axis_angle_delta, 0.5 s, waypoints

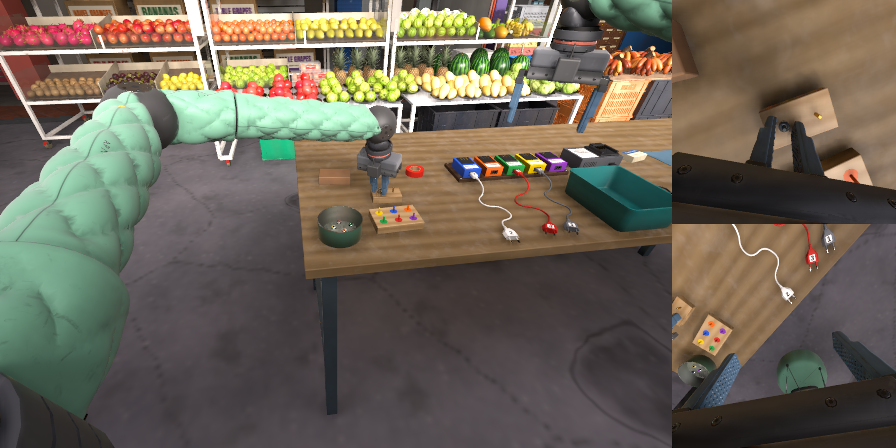R 887 -13 1123, 0 0 -100, 0 -100 0, 110. L 932 325 856, 23 0 -97, 0 -100 0, 20. Camera 143 44 1337, 71 38 -59, 47 -88 0

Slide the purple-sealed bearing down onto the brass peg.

right position: 0.0 0.0 0.0; rotation: 0.76 -0.65 0.03 0.1
left position: -0.9 0.2 3.0; rotation: 0.04 1.00 0.01 1.0
